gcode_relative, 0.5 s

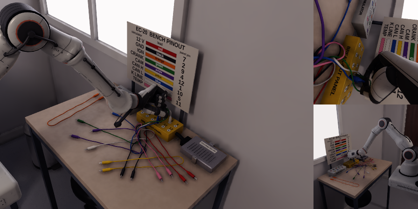R 831 -154 87, 62 -61 -49, 70 72 0, 0, tips 24 56 154, 27 76 156, 9 62 98, -14 57 87, -30 57 78. Base. Camera 55 -709 778, 64 52 -57, 66 -75 6

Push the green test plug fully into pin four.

G91 G1 X-2.9 Y1.6 Z-23.8 A-0.1 B0.1 C0.1 S0.0
M100 (middle) 0.1 0.1 -5.4
M100 (ring) -0.7 1.3 -4.8
M100 (little) -1.0 1.7 -4.6
